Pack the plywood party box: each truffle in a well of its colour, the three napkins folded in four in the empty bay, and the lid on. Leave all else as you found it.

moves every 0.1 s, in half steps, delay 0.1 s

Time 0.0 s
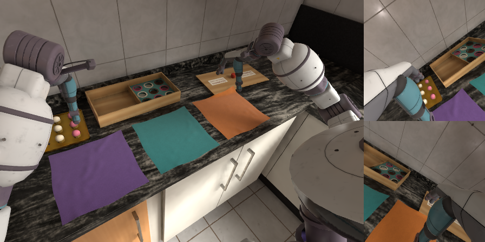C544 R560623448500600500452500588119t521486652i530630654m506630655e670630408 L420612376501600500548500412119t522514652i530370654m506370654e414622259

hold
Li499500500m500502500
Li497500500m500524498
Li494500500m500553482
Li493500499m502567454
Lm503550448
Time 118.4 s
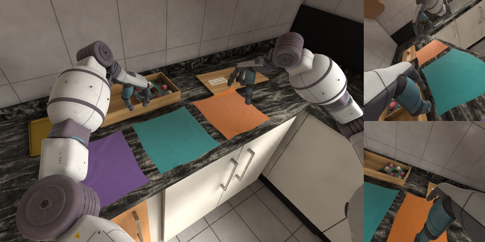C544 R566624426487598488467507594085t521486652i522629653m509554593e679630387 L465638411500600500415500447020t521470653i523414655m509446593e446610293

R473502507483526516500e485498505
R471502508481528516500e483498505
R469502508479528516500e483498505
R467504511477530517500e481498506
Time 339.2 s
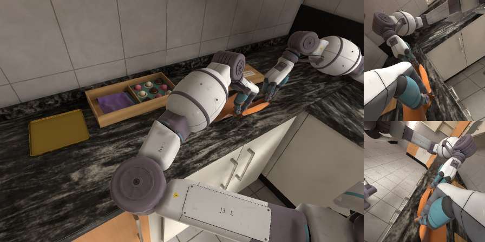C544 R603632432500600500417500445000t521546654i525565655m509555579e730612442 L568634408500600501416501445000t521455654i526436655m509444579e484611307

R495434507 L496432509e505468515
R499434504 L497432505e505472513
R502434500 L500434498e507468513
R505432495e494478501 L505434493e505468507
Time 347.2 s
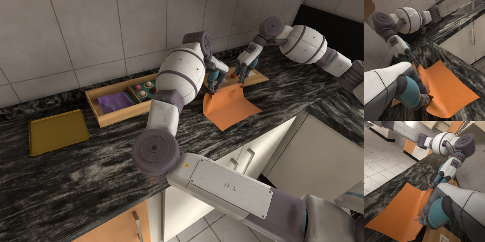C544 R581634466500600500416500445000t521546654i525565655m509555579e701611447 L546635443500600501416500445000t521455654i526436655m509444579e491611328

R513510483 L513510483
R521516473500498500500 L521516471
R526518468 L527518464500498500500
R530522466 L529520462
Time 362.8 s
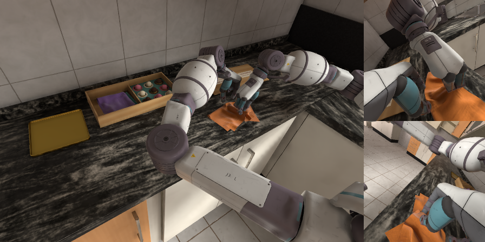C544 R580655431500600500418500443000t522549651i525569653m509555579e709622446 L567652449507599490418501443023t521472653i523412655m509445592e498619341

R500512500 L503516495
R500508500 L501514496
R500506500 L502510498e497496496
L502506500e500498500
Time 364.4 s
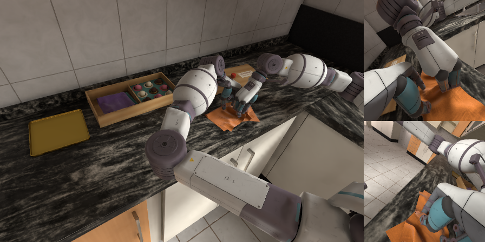C544 R580659431500600500418500443000t522549651i525569653m509555579e709624446 L569661447508599489418500443023t521472653i523412655m509445592e497623339

L500512500
L500510500
hold
Lt501499501
Li499500500
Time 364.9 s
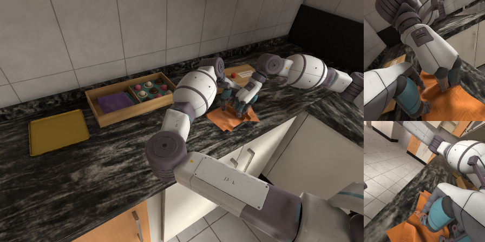C544 R580660431500600500418500443000t522549651i525569653m509555579e709624446 L569662447508599490418501443022t521472653i523413655m509445592e497625339

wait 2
Lt501500500
R500502502
hold
R498502502 Lt502500500
hold
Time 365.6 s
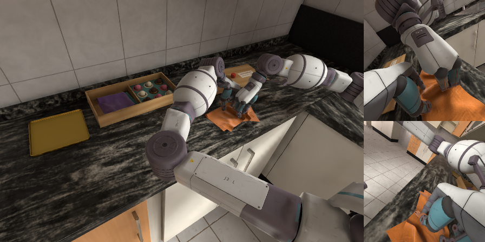C544 R580660431500600500418500443000t522549651i525569653m509555579e710624446 L569662447508599489418500443022t521471653i522413655m509445592e497624339

hold
Li499499500
Lt500496500i500503500
Lt500495500i501505500
hold
Lt500495500i501505500
Lt499495500i500504500
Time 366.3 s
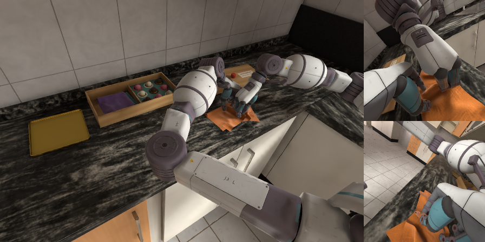C544 R580660431500600500418500443000t522549651i525569653m509555579e709624446 L569662447508599489418500443017t522468653i523417655m509445592e497624339

Lt500495500i500504500
Lt499495500i500505500
Lt500494500i501505500
Lt500494500i501505500
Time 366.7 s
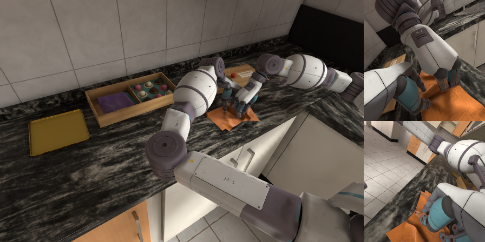C544 R580660431500600500418500443000t522549651i525569653m509555579e709624446 L569662447508599489418500443010t522464654i523422655m509445592e497624339

Lt500494499i501505500
Lt499494499i500505500
Lt499494499i500505500
Lt500496500i501505500
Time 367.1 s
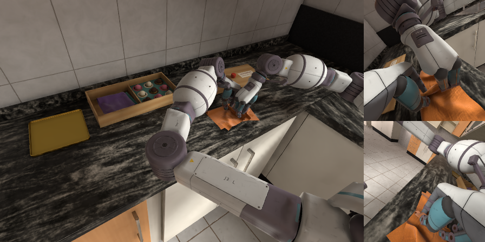C544 R580660431500600500418500443000t522549651i525569653m509555579e709624446 L569662447508599489418501443001t521458653i524427655m509445592e497624339

Lt500496500i500503500
Lt500495500i500499500
Lt500495500
Lt500495500i500499500
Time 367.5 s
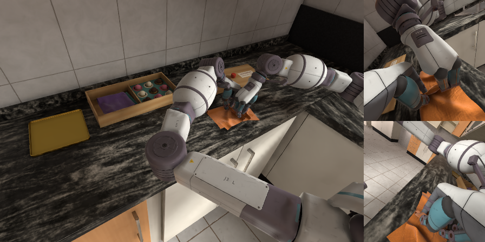C544 R580660431500600500418500443000t522549651i525569653m509555579e709624446 L569662447508599490418501443000t521454653i524429655m509445592e497625339

Lt500495500
Lt500494500
Lt500497499i500502499
Lt501491497i501510498m500501499
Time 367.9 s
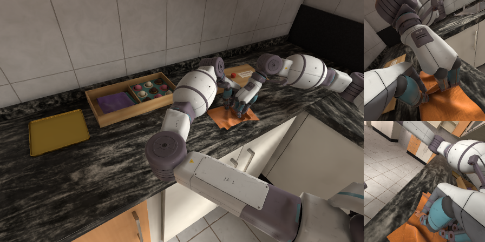C544 R580660431500600500418500443000t522549651i525569653m509555579e709624446 L569662447508599489418501443000t521450654i524428655m509445592e497624339

Lt502485494i503516495m500501496
Lt502481493i503520493
Lm500500496
Lm500500496
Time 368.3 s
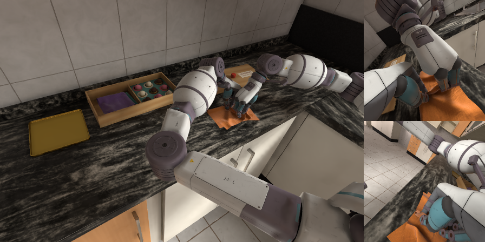C544 R580660431500600500418500443000t522549651i525569653m509555579e709624446 L569662447508599489418501443000t521451654i524430655m509446589e497624339

Lm500500496
Lm500500496
Lm500500496
Lm500500496
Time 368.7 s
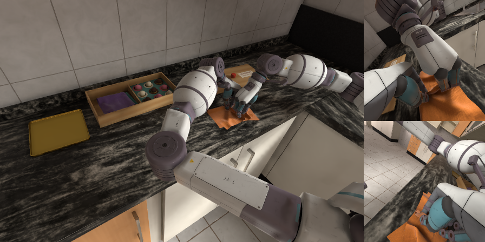C544 R580660431500600500418500443000t522549651i525569653m509555579e709624446 L569662447508599490418501443000t521451654i524430655m509446584e497624339

Lm500500496
Lm500499497
hold
Lm500499499
Lm500499499
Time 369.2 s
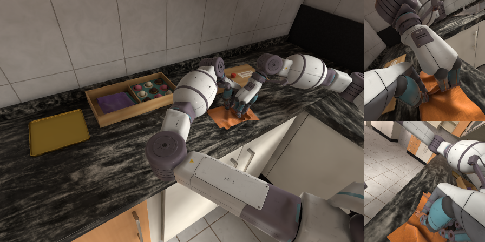C544 R580660431500600500418500443000t522549651i525569653m509555579e709624446 L569662447508599490418501443000t521451654i524430655m509445579e497624339

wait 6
R500496502 L500504498
R500490502 L500496498
R500482500 L498486500
R500476498 L500474500
